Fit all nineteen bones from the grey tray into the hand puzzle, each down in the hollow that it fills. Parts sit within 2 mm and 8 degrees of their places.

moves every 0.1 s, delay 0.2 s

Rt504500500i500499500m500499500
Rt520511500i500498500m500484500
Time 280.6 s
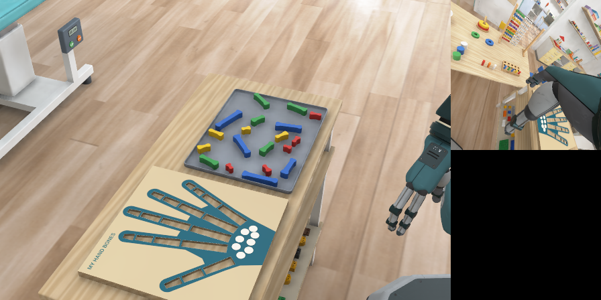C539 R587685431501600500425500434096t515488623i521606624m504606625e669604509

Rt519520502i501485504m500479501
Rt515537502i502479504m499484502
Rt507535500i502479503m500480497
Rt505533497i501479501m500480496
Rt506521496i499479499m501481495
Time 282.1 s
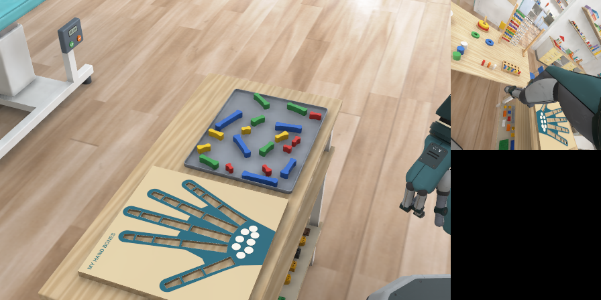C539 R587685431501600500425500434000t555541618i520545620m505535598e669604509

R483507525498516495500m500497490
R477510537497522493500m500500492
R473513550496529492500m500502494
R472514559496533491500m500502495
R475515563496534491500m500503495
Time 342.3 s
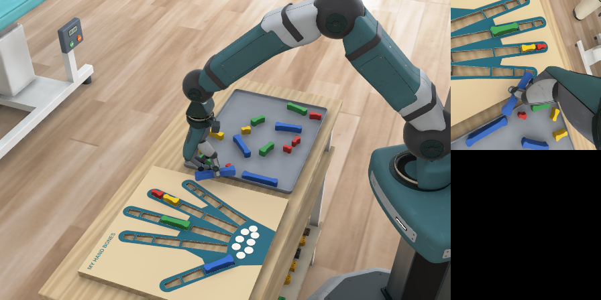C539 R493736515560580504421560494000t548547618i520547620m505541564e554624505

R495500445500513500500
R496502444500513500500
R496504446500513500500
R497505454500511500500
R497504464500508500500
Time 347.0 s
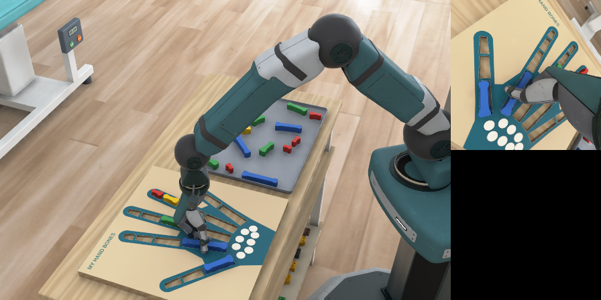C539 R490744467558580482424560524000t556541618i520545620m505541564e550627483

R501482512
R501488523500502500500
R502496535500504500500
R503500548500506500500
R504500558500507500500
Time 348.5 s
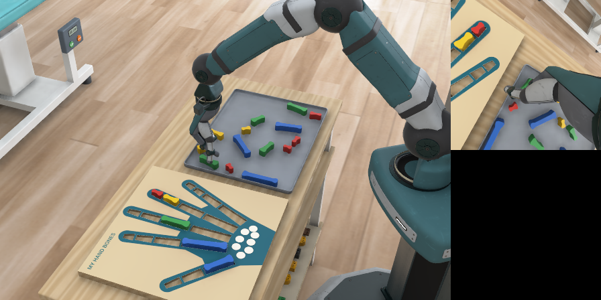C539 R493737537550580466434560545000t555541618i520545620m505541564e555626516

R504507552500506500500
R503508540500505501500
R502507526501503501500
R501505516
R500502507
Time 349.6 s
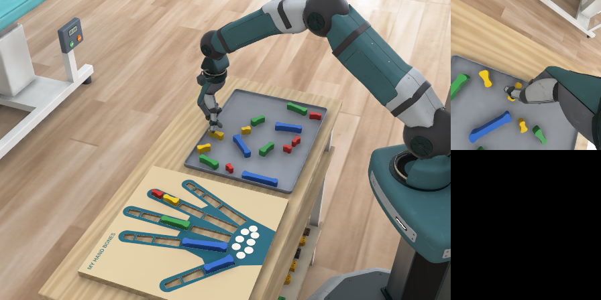C539 R495741570545580460440560553000t555541618i520545620m505541564e553638533

R500510500
R500509499t500499500
R500507499i500499500
R500504500
hold
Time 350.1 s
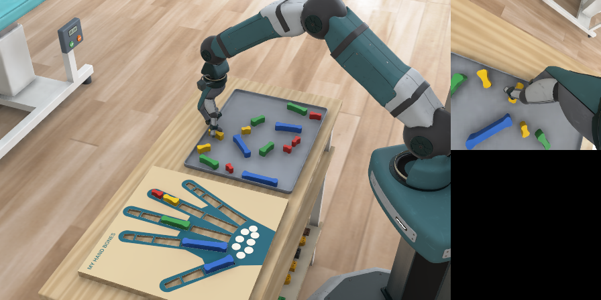C539 R495746570545580460440560553000t555540618i520546620m505541564e552640534

hold
R500500500i500501500
hold
Rt497503500
Ri500499500
Ri500499500
Rt497503501
Rt497503500i500501500
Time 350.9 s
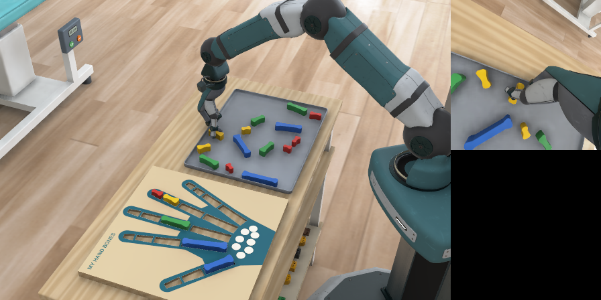C539 R495746570545580460440560553000t553542618i520545620m505541564e552641534

Ri500501500
Rt497501501
Rt497502501
Rt497502500i500499500
Rt497501500
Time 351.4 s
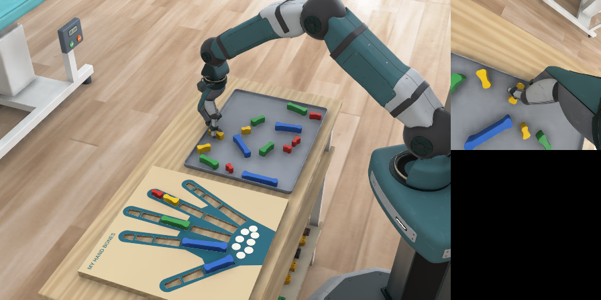C539 R495746570545580460440560553000t549545619i520546620m505541564e552641534

hold
Rt497501500i500501500
Rt497503499
Rt497504499
hold
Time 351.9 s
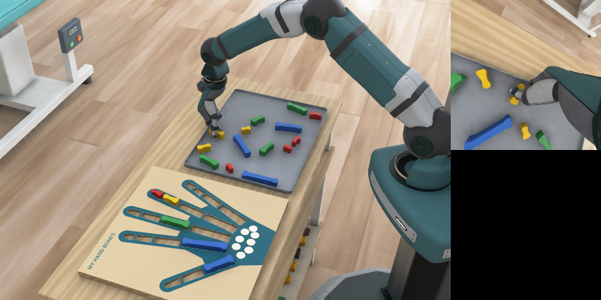C539 R495746570545580460440560553000t546546619i520546620m505541564e552641534

R500499500t498502500i500499500
R500494500
R500489500
R500483500
R500480500
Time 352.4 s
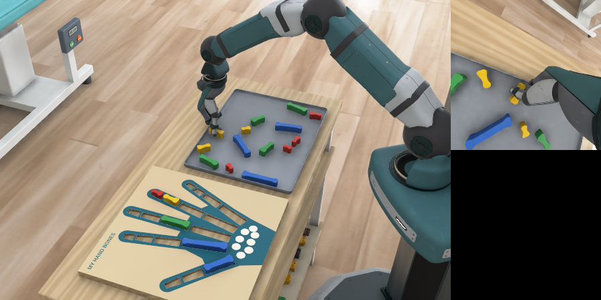C539 R495744570545580460440560553000t545547619i520546620m505541564e552640534

R500486500
hold
R500500500
hold
R500499499
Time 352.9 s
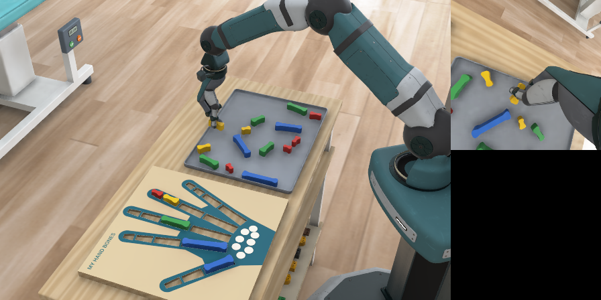C539 R495738570545580460440560553000t545547619i520546620m505541564e554637532

R498495496
R496491491
R492492482500499500500
R487497473500498500500
R481500463500498500500
R478500456500497500500
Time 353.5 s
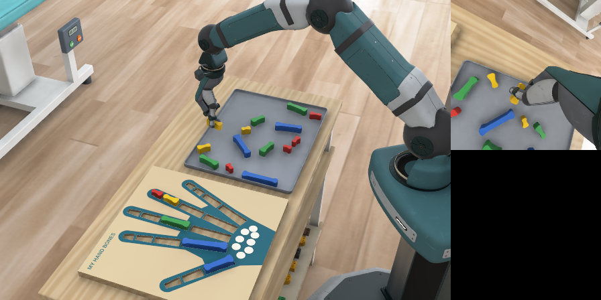C539 R493735566545580461440560552000t545547619i520546620m505541564e554635530

R477500452500497500500
R477500452500497500500
R477500453500497500500
R477500452500497500500
R477500452500497500500
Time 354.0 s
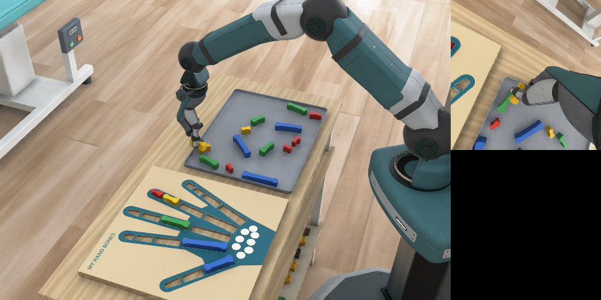C539 R482735542547580463437560549000t545547619i520546620m505541564e549634519

R477500452500497500500
R477500452500497500500
R477501452500497500500
R477502453500497500500
R477504454500497500500
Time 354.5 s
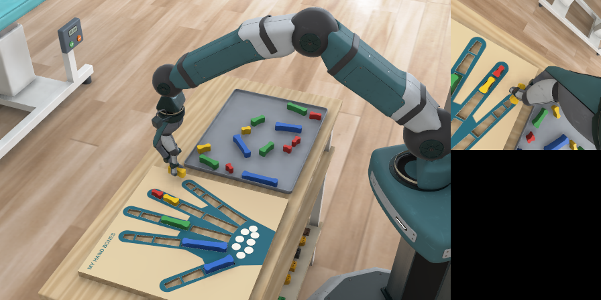C539 R470736516550580466434560545000t545547619i520546620m505541564e543637507

R480505460500497500500
R485505469
R490503480500499501500
R494502488
R497502492
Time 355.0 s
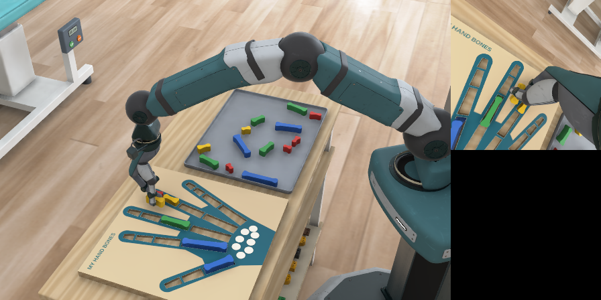C539 R459738493552580469432561541000t545547619i520546620m505541564e536644496

R498502495
R498503497
R499503498
R500503499500499500500
hold
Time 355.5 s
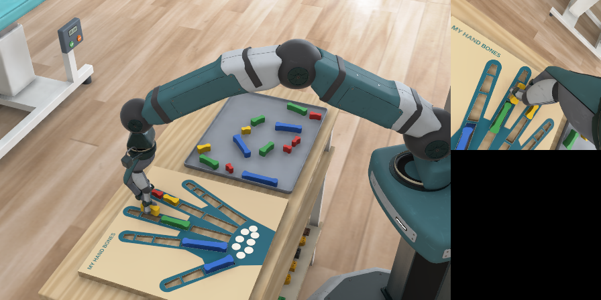C539 R457739488551580469431560541000t545547619i520546620m505541564e535646494

hold
R500500500
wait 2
R500501502
R500501504
R500502503
R500503500
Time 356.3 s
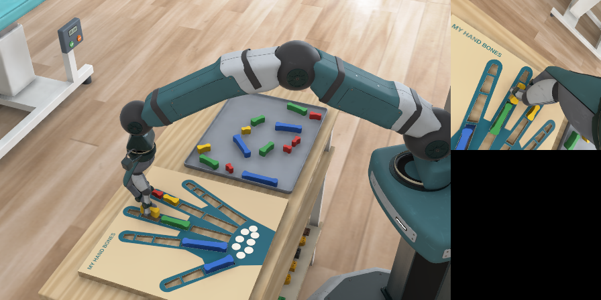C539 R457740488552580470431560540000t545547619i520546620m505541564e534647494

R500503498
R500503498
R500504499
R500504499
R500504499
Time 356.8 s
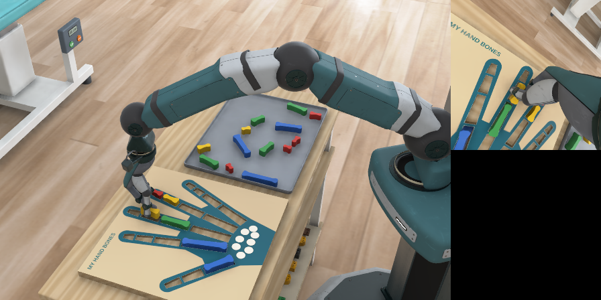C539 R457741488552580470431560540000t545547619i520546620m505541564e534648494

R501504500
R500505500
R500504500
R500503500
hold
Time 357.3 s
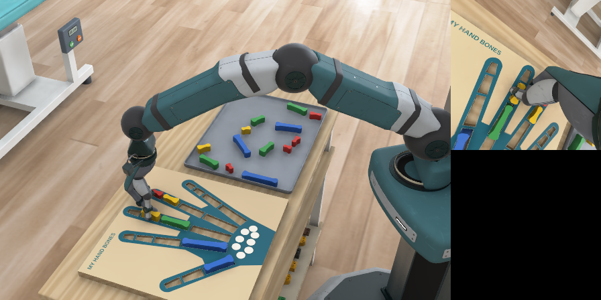C539 R457744488552580470431560540000t545547619i520546620m505541564e534649494

hold
Rt505494501i501499499
Rt514492499
Rt514489499i501498498
Rt513497496i500499499
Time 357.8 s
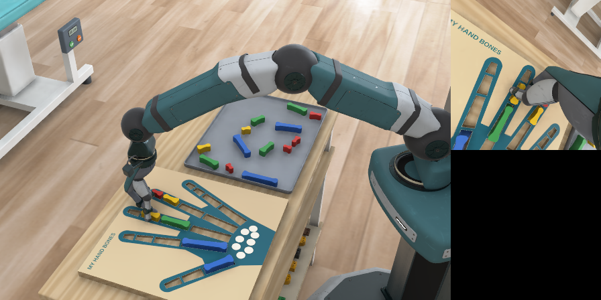C539 R457744488552580470431560540000t546546619i520546620m505541564e533649494

Rt507503496i500501500
Rt502506497
Rt498504500i500501501
hold
hold
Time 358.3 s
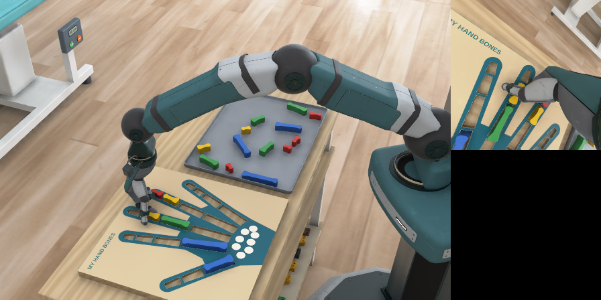C539 R457745488552580470431560540000t563542615i521545619m505541564e533649494

R500494501t499501500
R501488502500501500500t498500500
R504483505t497499501
R507482509500501500500t496498502
R513488518500503500500
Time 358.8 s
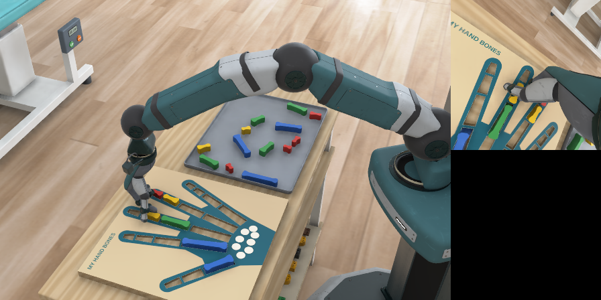C539 R458742489552580469431560541000t560544616i521545619m505541564e534648494

R520496528500504499500
R528499539500506499500
R534500546500507500500
R536499549500507500500
R536500550500507500500
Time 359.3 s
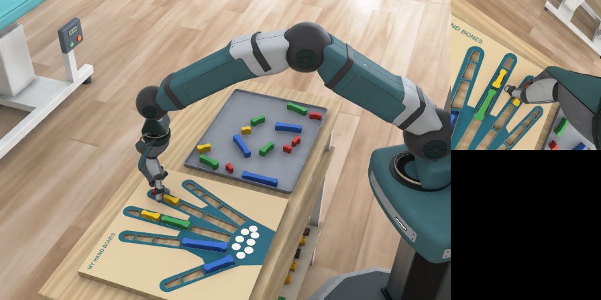C539 R466737501550580466434560545000t556542618i521545619m505541564e540638500

R536503550500507500500t499499500
R535506548500507500500
R530507541500506499500
R524507532500505499500
R516506522500503500500
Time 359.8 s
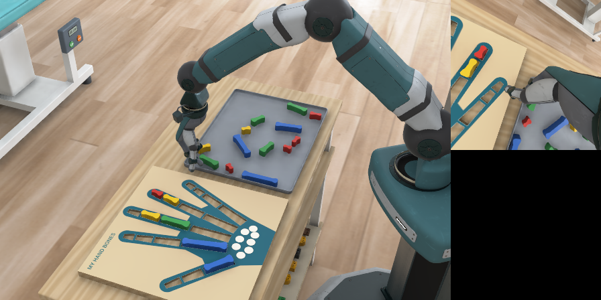C539 R485738528544580459441560554000t555542618i521545619m505541564e551629512

R509505513500502500500
R504503505
R501501501
hold
hold
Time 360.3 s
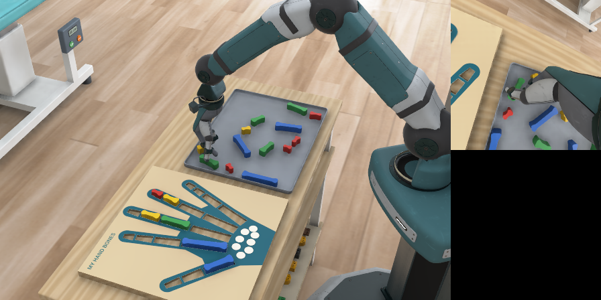C539 R493741539542580457445560557000t555541618i521545619m505541564e554629518

hold
R500505500t500499500
R500509501
R500511501
R500509500
R500506500
